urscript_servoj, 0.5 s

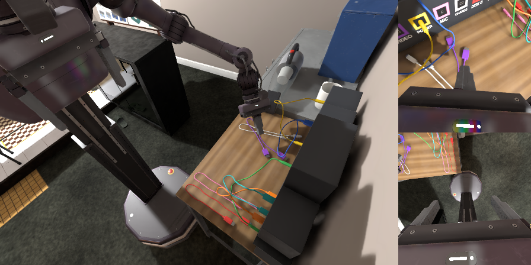R joints 155 16 -111 124 -50 50 -156, 308 -5 495, 0 0 -100, 0 -100 0, 110. L joints -13 46 3 79 -49 -3 21, 451 400 67, 51 -38 -77, -59 -81 0, 0. Torso joints 874. Base. Camera 627 -61 676, -49 41 -77, 77 61 -16
servoj([2.6979, 0.2864, -1.9425, 2.1623, -0.8713, 0.8701, -2.7201]) # right
rq_move(0) # right
servoj([-0.2225, 0.8026, 0.0567, 1.3718, -0.8600, -0.0476, 0.3676]) # left
rq_move(255) # left
set_torso([0.874])
set_base([0.000, 0.000, 0.0000])

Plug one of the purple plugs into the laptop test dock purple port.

servoj([2.6989, 0.2869, -1.9383, 2.1648, -0.8713, 0.8711, -2.7155]) # right
servoj([0.0023, 0.7323, -0.1212, 1.1544, -0.8535, -0.0302, 0.2436]) # left
rq_move(181) # left
set_base([0.000, 0.000, -0.0003])
